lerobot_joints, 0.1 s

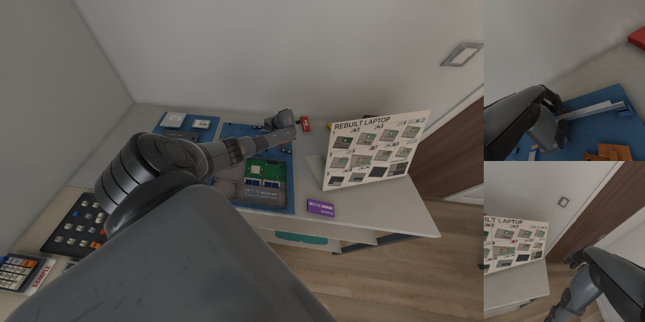R joints 59 74 -26 98 -108 88 -149, 582 -242 429, 0 0 -100, 100 0 0, 96, tips 17 -13 122, 29 106 123, 6 107 125, -18 107 121. L joints 36 25 -24 47 -2 -70 83, 669 430 6, -3 4 -100, -43 -90 -3, 0, tips 17 -41 106, 24 -51 107, 6 -45 64, -14 -43 57. Torso joints 737. Base. Head 47 55. Camera 99 53 662, 39 43 -82, 74 -68 0
{"right_j1.pos": 58.9, "right_j2.pos": 74.4, "right_j3.pos": -26.2, "right_j4.pos": 98.3, "right_j5.pos": -107.7, "right_j6.pos": 87.5, "right_j7.pos": -148.5, "right_grip.pos": 100, "right_thumb_x.pos": 16.8, "right_thumb_y.pos": -12.7, "right_thumb_z.pos": 121.9, "right_index_x.pos": 29.1, "right_index_y.pos": 106.0, "right_index_z.pos": 123.5, "right_middle_x.pos": 5.6, "right_middle_y.pos": 107.0, "right_middle_z.pos": 124.6, "right_ring_x.pos": -18.0, "right_ring_y.pos": 106.8, "right_ring_z.pos": 121.1, "left_j1.pos": 35.9, "left_j2.pos": 25.3, "left_j3.pos": -23.7, "left_j4.pos": 46.6, "left_j5.pos": -2.3, "left_j6.pos": -69.6, "left_j7.pos": 83.3, "left_grip.pos": 0, "left_thumb_x.pos": 16.7, "left_thumb_y.pos": -40.8, "left_thumb_z.pos": 105.7, "left_index_x.pos": 24.4, "left_index_y.pos": -51.4, "left_index_z.pos": 107.3, "left_middle_x.pos": 5.6, "left_middle_y.pos": -44.9, "left_middle_z.pos": 63.8, "left_ring_x.pos": -13.5, "left_ring_y.pos": -42.8, "left_ring_z.pos": 56.8, "t1.pos": 737.2, "forward.pos": 0.0, "left.pos": 0.0, "turn_left.pos": 0.0, "pan.pos": 47.5, "tilt.pos": 54.7}

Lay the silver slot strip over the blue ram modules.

{"right_j1.pos": 59.0, "right_j2.pos": 74.3, "right_j3.pos": -26.3, "right_j4.pos": 98.2, "right_j5.pos": -107.7, "right_j6.pos": 87.5, "right_j7.pos": -148.6, "right_grip.pos": 100, "right_thumb_x.pos": 16.8, "right_thumb_y.pos": -12.7, "right_thumb_z.pos": 121.9, "right_index_x.pos": 29.1, "right_index_y.pos": 105.9, "right_index_z.pos": 123.5, "right_middle_x.pos": 5.6, "right_middle_y.pos": 107.0, "right_middle_z.pos": 124.6, "right_ring_x.pos": -18.0, "right_ring_y.pos": 106.8, "right_ring_z.pos": 121.1, "left_j1.pos": 34.8, "left_j2.pos": 25.6, "left_j3.pos": -23.0, "left_j4.pos": 48.3, "left_j5.pos": -2.1, "left_j6.pos": -69.2, "left_j7.pos": 83.6, "left_grip.pos": 0, "left_thumb_x.pos": 19.2, "left_thumb_y.pos": -49.0, "left_thumb_z.pos": 101.8, "left_index_x.pos": 24.4, "left_index_y.pos": -44.6, "left_index_z.pos": 103.3, "left_middle_x.pos": 5.6, "left_middle_y.pos": -44.9, "left_middle_z.pos": 63.7, "left_ring_x.pos": -13.4, "left_ring_y.pos": -42.1, "left_ring_z.pos": 56.6, "t1.pos": 737.2, "forward.pos": 0.0, "left.pos": 0.0, "turn_left.pos": 0.0, "pan.pos": 47.4, "tilt.pos": 54.7}
